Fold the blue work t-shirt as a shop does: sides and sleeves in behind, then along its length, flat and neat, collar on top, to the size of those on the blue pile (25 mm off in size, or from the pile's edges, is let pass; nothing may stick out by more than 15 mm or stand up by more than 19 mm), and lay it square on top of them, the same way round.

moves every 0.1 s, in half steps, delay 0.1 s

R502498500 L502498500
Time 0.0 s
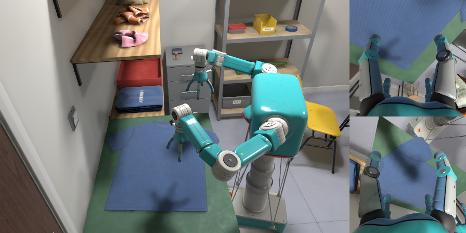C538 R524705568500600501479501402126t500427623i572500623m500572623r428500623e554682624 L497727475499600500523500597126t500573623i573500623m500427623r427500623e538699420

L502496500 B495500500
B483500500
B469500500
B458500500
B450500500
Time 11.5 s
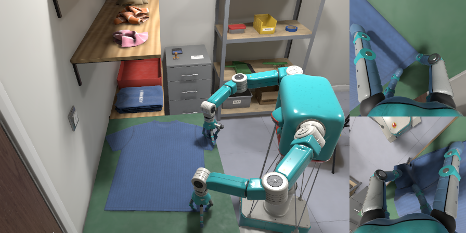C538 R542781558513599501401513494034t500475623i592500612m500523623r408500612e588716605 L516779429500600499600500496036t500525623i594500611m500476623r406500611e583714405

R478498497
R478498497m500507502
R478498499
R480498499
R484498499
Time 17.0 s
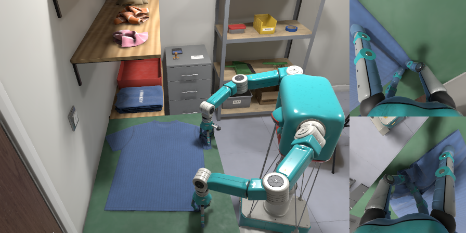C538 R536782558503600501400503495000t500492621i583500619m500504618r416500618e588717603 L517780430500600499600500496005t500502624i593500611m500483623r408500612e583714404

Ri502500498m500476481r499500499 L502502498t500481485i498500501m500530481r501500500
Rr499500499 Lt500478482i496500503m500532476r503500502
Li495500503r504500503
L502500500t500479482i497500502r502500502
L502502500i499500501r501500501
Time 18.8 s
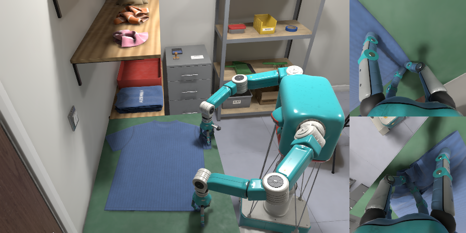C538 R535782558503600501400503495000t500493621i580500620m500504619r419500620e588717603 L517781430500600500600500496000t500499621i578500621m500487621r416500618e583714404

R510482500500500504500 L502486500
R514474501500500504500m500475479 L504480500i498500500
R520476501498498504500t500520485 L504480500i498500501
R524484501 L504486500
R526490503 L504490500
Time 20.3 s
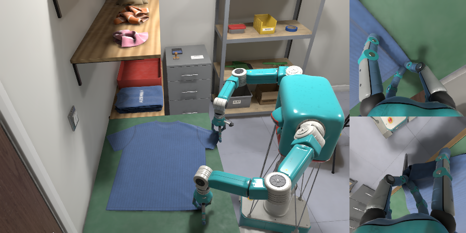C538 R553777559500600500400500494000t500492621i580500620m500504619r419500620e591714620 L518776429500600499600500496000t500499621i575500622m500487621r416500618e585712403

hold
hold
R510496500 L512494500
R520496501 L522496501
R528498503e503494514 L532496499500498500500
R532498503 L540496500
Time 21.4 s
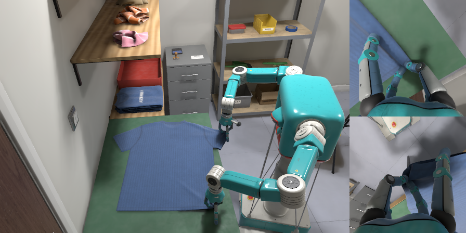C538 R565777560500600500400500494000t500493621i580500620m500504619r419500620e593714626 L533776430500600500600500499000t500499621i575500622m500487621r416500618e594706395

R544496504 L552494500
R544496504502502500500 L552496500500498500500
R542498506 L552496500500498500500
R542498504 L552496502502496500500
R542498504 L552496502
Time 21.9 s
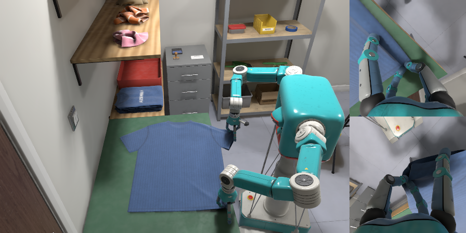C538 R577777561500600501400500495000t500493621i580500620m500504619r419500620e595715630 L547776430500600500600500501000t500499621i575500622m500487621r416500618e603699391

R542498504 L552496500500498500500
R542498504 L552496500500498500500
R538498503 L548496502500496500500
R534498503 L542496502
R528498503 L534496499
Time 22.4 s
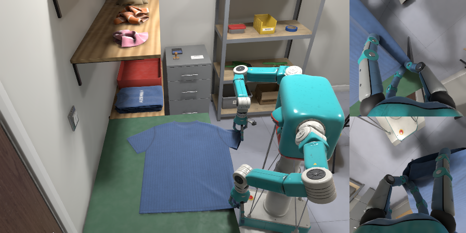C538 R588778562500600500400500495000t500493621i580500620m500504619r419500620e596716633 L561776430500600500600500504000t500499621i575500622m500487621r416500618e611690389

R522496503 L526496499
R512496500 L514496501
hold
hold
hold
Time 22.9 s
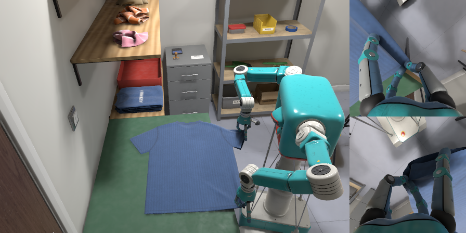C538 R592778563500600501400500495000t500493621i581500620m500504619r419500620e597717633 L566776430500600500600500505000t500499621i575500622m500487621r416500618e614686389

R502496500
hold
hold
L500498500
L500498500500498500500
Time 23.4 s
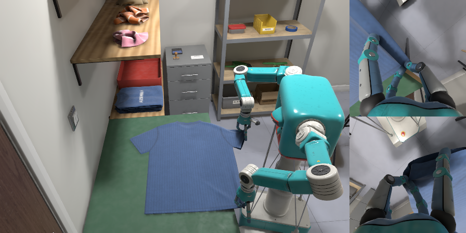C538 R592778562500600500400500495000t500493621i581500620m500504619r419500620e597717633 L566776430500600500600500505000t500499621i575500622m500487621r416500618e614686389

hold
L500496498500500500500
hold
L502496500
R500492500 L502494500
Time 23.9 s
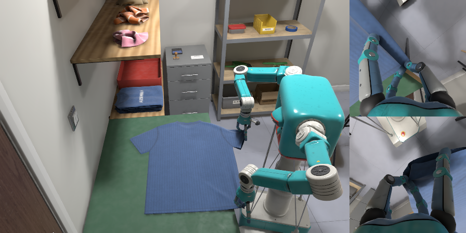C538 R592778563500600500400500495000t500493621i581500620m500504619r419500620e597717633 L566776430500600500600500505000t500499621i575500622m500487621r416500618e614686389

R496480500e496482498 L500492500
R492466500 L498490500
R486454497498500500500 L496486498
R480444497 L494482500
R476438499 L490476500
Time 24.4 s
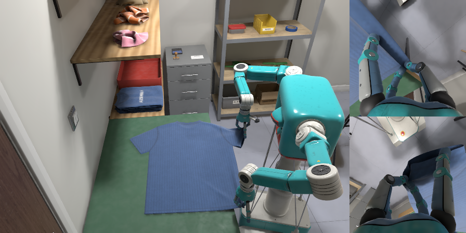C538 R590772562500600500400500495000t500493621i581500620m500504619r419500620e596712634 L565775430500600500600500505000t500499621i575500622m500487621r416500618e614686390

R472434499 L488474500
R470434499 L488472500
R466436499 L486472499
R460440498 L484472499
R454446498 L480476499
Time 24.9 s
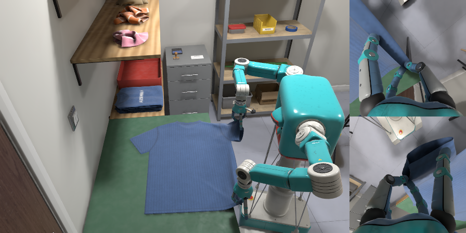C538 R581755562500600500400500495000t500493621i581500620m500504619r418500620e595702633 L562768430500600500600500505000t500499621i575500622m500487621r416500618e614684390

R450450498 L478478499
R448454498 L478480499
R444456498 L478480499
R440462498 L476482499
R438468498 L474486499
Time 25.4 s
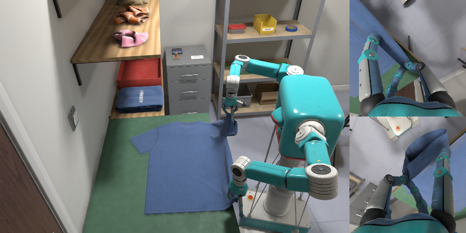C538 R567742562500600500400500495000t500493621i581500620m500504619r418500620e593695628 L555763430500600500600500505000t500499621i575500622m500487621r416500618e612686390

R436472500 L472488499
R436476498 L472488499
R434482497 L472490499
R434490497 L472494499
R436496498 L472496499
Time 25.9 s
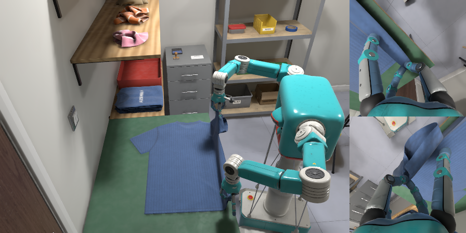C538 R548736562500600500400500495000t500493621i581500620m500504619r418500619e590692619 L547761430500600500600500505000t500499621i575500622m500487621r416500618e607691391

R440498498 L476498499
R448498498 L480498499
R460500500 L484498499
R474498501 L490498500
R488496500 L496496500
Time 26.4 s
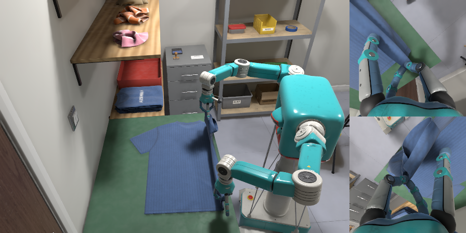C538 R533736561500600500400500495000t500493621i581500620m500504619r418500619e588692607 L541761430500600500600500505000t500499621i575500622m500487621r416500618e602696392

hold
hold
hold
hold
hold
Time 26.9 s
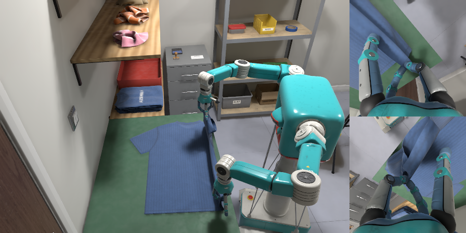C538 R531736561500600500400500495000t500493621i581500620m500504619r418500619e588692605 L540761430500600500600500505000t500499621i575500622m500487621r416500618e601697392

hold
hold
hold
hold
hold
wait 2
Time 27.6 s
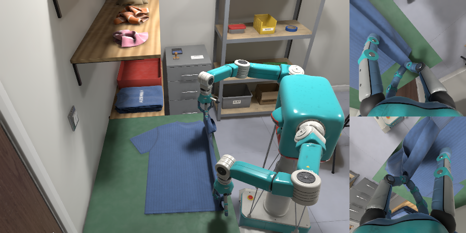C538 R531736561500600500400500495000t500493621i582500620m500504619r417500619e588692605 L540761430500600500600500505000t500499621i575500622m500487621r416500618e601697392

hold
hold
hold
hold
hold
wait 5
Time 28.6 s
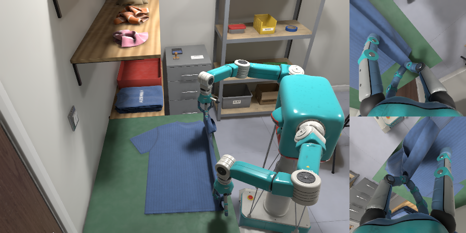C538 R531736561500600500400500495000t500493621i582500619m500504619r417500619e588692605 L540761430500600500600500505000t500499621i575500622m500487621r416500618e601697392

hold
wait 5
L500498500
R502496502 B500500502
L500496502 B500500503
R504496502 B501500505
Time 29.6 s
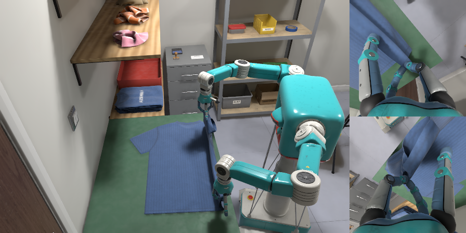C538 R531736562500600500400500495000t500493621i582500619m500504619r417500619e588692605 L540761430500600500600500505000t500499621i575500622m500487621r416500618e601697392

R506496502 L502496502500502500500 B501500508
R506496504 L502496502 B501500509
R506496506500502500500 L500496506 B501501509
R506496510500504500500e503494514 L494498510500502500500 B501501510
R508498512500504500500 L492498512500504500500 B501501512
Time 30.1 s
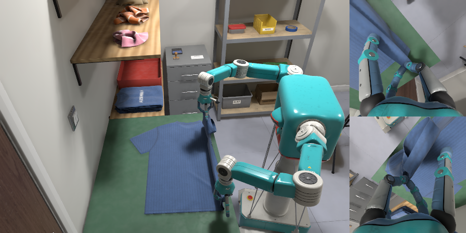C538 R531736560500600500400500493000t500493621i583500619m500504619r417500619e586692606 L541761429500600500600500506000t500499621i575500622m500487621r416500618e603697392

R509496514500504500500 L492498512500504500500 B501502512
R509498516500504500500 L489498514500504500500 B501502512
R509496518500504500500 L487498518500504500500 B502503513
R509498520500504500500 L487498518500504502500 B502504515
R509498522500506500500 L487498518500506500500 B502504515
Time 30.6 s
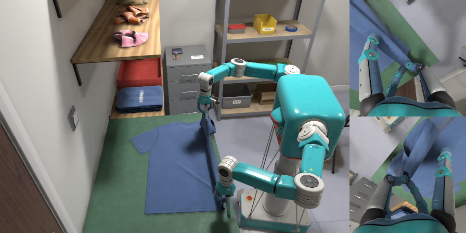C538 R530736559500600500400500492000t500493621i583500619m500504619r417500619e582692608 L542761428500600500600500507000t500499621i575500622m500487621r416500618e605701391

R513496525500506500500 L485496519500506500500 B502505515
R513496525500506500500 L481496523500506500500 B501506516
R511498526500508500500 L481498523500506500500 B501506517
R513496525500508500500 L483498523500508502500 B502507519
R513496527500506498500 L481498525500508502500 B502508519
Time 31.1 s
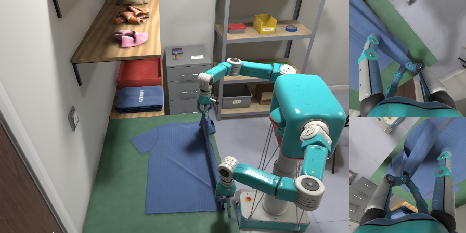C538 R530736559500600500400500492000t500493621i583500619m500504619r417500619e577692613 L543761427500600500600500508000t500499621i575500622m500487621r416500618e606704392

R513498531500506498500 L479498527500508500500e471506515 B501509518
R515496535500508500500e509494538 L477498529500508500500 B501510519
R517496533500508500500e509492536 L479496529500508500500 B502511521
R515496529500508500500e509502536 L479496527500508500500 B502512521
R515500535500510500500e507504536 L475498529500508500500 B501513520
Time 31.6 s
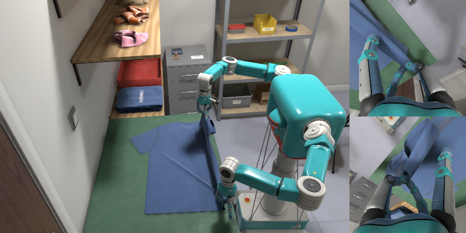C538 R530736558500600500400500491000t500493621i583500619m500504619r417500619e570691616 L543761426500600500600500508000t500499621i575500622m500487621r416500618e608707393

R517496539500510500500 L475498533500508500500 B501514522
R519494537500508500500 L479496531500508502500 B501515524
R517496533500508500500 L479498529500508502500 B502516523
R517498535500510500500 L475498533500510500500 B502517524
R515498537500510500500 L473498533500510500500 B502518522
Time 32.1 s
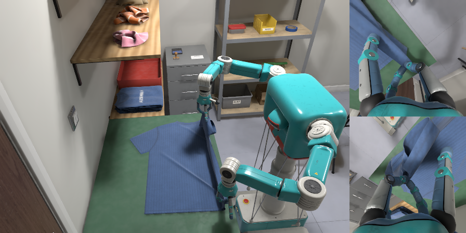C538 R530736557500600500400500490000t500493621i583500619m500504619r417500619e563692620 L544761426500600500600500509000t500499621i575500622m500487621r416500618e610710395

R516498543500510500500 L473496537500510500500 B502519524
R521496539500510500500 L475496533500510500500 B503520524
R519496539500510498500 L473498535500510500500 B503521523
R517496539500510498500 L473498535500510500500 B503522522
R518498541500510500500 L473496537500510502500 B503523524
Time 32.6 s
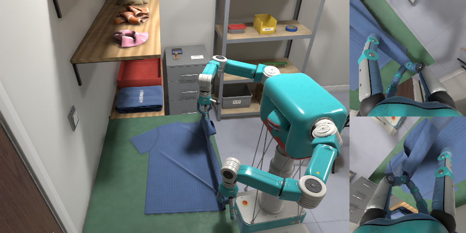C538 R530736557500600500400500491000t500493621i583500619m500504619r417500619e556692623 L544761426500600500600500509000t500499621i575500622m500487621r416500618e611712399

R521496539500508500500 L477496533500508502500 B504524524
R517496537500508500500 L477498531500508500500 B505525524
R515498537500510500500 L475498531500510500500 B505526522
R516498541500510500500 L471498537500510500500 B505527520
R520496543500510500500 L475494539500510502500 B506528523
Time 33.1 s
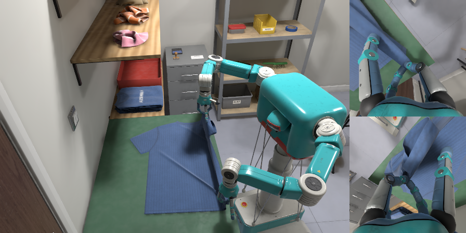C538 R530736557500600500400500491000t500493621i583500619m500504619r417500619e550692626 L544761426500600500600500509000t500499621i575500622m500487621r416500618e613713402

R519496537500508500500 L481496531500508502500 B506529524
R515498533500508500500e517490535 L477500527500508500500 B507530519
R517498537500510500500 L473498535500510500500 B507531522
R517496537500510500500 L475496531500510500500 B507532516
R516496541500510500500 L473496537500510500500 B507533515
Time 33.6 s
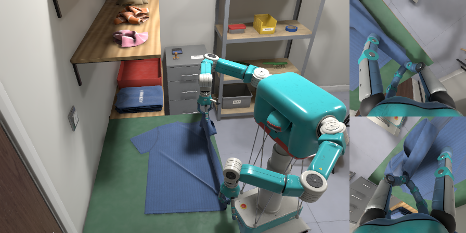C538 R531736557500600500400500490000t500493621i583500619m500504619r417500619e544690627 L546761426500600500600500510000t500499621i575500622m500487621r416500618e615713406

R519496539500508500500 L475496533500508500500 B507533515
R517498535500508500500 L477496529500508502500 B507534512
R515498535500508498500 L477496531500508502500 B506535512
R515496533500508500500 L481498529500508500500 B506536511
R515496529500508500500 L483496525500508500500 B506536513
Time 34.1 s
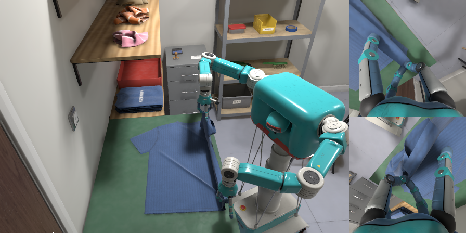C538 R531736559500600500400500492000t500493621i583500619m500504619r417500619e541689630 L543761427500600500600500508000t500499621i575500622m500487621r416500618e614713410

R511498522 L485498519500506500500 B506537510
R511498524500506500500 L483498523500506500500 B506538509
R513498527500506500500 L485496523498506500500 B505538509
R511496524500506500500 L487496520500506502500 B505539506
R511496522500506500500 L489496518500504502500 B505539508
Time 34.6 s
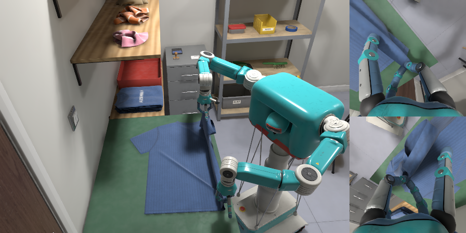C538 R531737560500600500400500492000t500493621i583500619m500504619r417500619e538688631 L543761428500600500600500507000t500499621i575500622m500487621r416500618e614712414

R509498514 L489498514500504500500 B504540506
R507498516500504500500 L489498516 B504540505
R507496516 L493494514500502500500 B504540508
R506496508 L496498506500502500500 B504541505
R506498508500502500500 L496498508 B504541505
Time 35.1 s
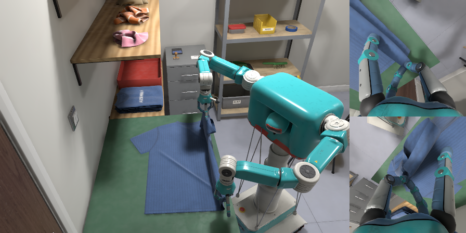C538 R531736561500600500400500494000t500493621i583500619m500504619r417500619e537687633 L542761429500600500600500507000t500499621i575500622m500487621r416500618e613712416

R506498508 L498496508500502500500 B503541504
R506496508 L498494508 B503541502
hold
L502498500
R502498500 B504541499
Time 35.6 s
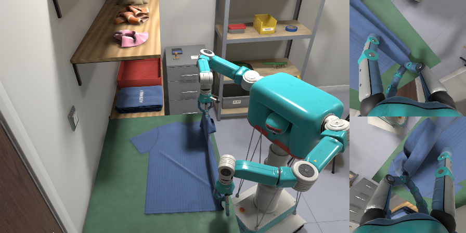C538 R532736561500600500400500494000t500493621i583500619m500504619r417500619e537686633 L541760429500600500600500506000t500499621i575500622m500487621r416500618e612712417

R506498502 L506498502 B505541497
R508498504 L508498504 B507542489
R512496508500502500500 L508496508500502500500 B508542484
R512498510 L506498508 B508542474
R514498513 L508496512500502500500 B509542468
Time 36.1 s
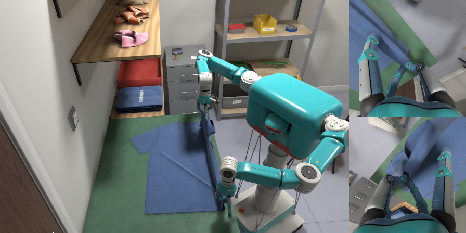C538 R531736559500600500400500492000t500493621i583500619m500504619r417500619e534686631 L542761427500600500600500507000t500499621i575500622m500487621r416500618e614712414

R516496511 L514494511 B510541468
R514496501 L522496501500498500500 B511541463
R512498496500498500500 L524500499500496500500 B512540457
R516496501500496500500 L528496503e523512483 B513540453
R516496499500496500500 L534496499500496500500 B513538452
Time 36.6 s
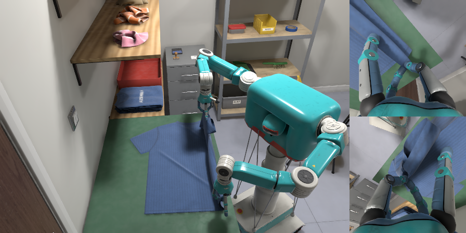C538 R532736562500600500400500496000t500493621i583500619m500504619r417500619e536685634 L539761430500600500600500504000t500499621i575500622m500487621r416500618e609713410

R512498492500494500500 L538498493500494500500 B514537451
R513498486500492500500 L542498490500494500500 B515536451
R513498484500492500500 L546496488500492500500 B515535450
R515496485500492500500 L551496486500492500500 B516534448
R515496485500492502500 L553496486500492500500 B517533448
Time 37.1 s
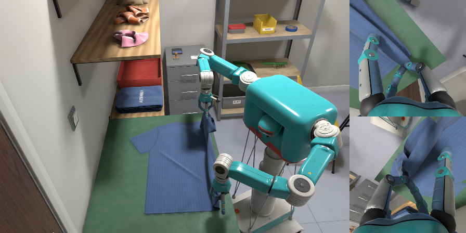C538 R533736564500600500400500497000t500493621i583500619m500504619r417500619e537686636 L538761432500600500600500502000t500499621i575500622m500487621r416500618e604715402

R513498484500492500500 L553498486500492500500 B517532447
R511498482500492500500 L553498486500490498500 B517531447
R513496480500492500500 L555496484500490498500 B517529447
R513498480500490500500 L555496484502490500500 B517528448
R515498481500490500500 L557496484502490500500 B518527448
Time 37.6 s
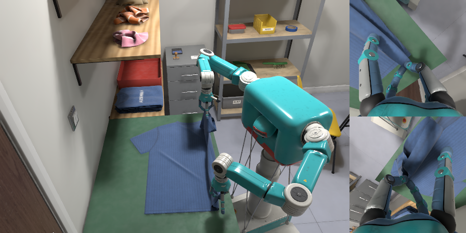C538 R533736564500600500400500499000t500493621i583500619m500504619r417500619e537686636 L537761432500600499600500502000t500499621i575500622m500487621r416500618e598715392

R513498482500490500500 L557498484500492500500 B518526447
R513498482500490500500 L553498484500492500500 B517524447
R513496482500492500500 L553496484500492500500 B517523448
R513496480500492500500 L555496484500490498500 B517522451
R511498478500490500500 L553496482500490498500 B517521450
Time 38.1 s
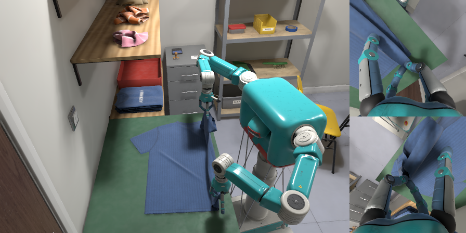C538 R534736564500600500400500498000t500493621i583500619m500504619r417500619e536687636 L538761432500600500600500501000t500499621i575500622m500487621r416500618e592714383

R511498482500490500500 L549496484500492500500 B517520452
R509498484500492500500 L547496486500492500500 B516519453
R509496484500492500500 L546498488500492500500 B514518455
R507496482500492500500 L547498486500492500500 B513517460
R505498480500492500500e487494483 L545496482500490500500 B512516466
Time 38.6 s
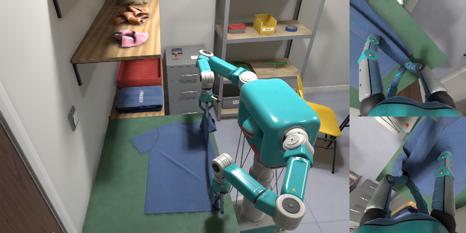C538 R534736564500600500400500499000t500493621i583500619m500504619r417500619e536688636 L537761432500600500600500500000t500499621i575500622m500487621r416500618e585711378

R503498480500492502500e487496481 L543496482500490500500 B511515468
R505496484500492502500 L539496485500492500500 B510514471
R503496486498492500500 L534496489500494500500 B508514475
R501498486498494500500 L530498489500494498500 B506513479
R501498486500494500500 L526498489500494500500 B505512484
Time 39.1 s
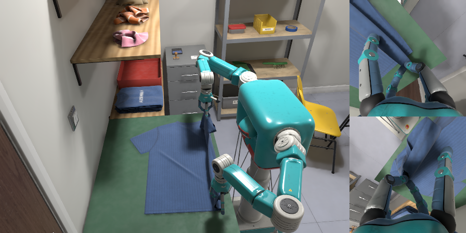C538 R532736563500600500400500498000t500493621i583500619m500504619r417500619e536688635 L537761431500600500600500502000t500499621i575500622m500487621r416500618e582706374

R498496488500494500500 L524496489500494500500 B504512488
R498496490500496500500 L520496491500494500500
R498498492500496500500 L516496495
R498498494500496500500 L512498494500498500500
R496496494 L510498494500498500500
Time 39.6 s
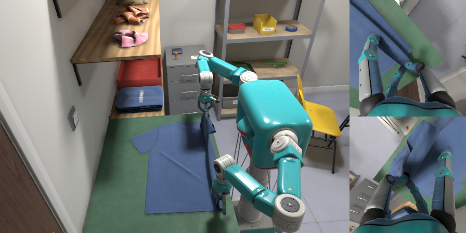C538 R532736562500600500400500496000t500493621i583500619m500504619r417500619e536688634 L539760430500600500600500504000t500499621i575500622m500487621r416500618e582703372

R496498496500498502500 L506498496500498500500
R500498498 L504498498
hold
hold
hold
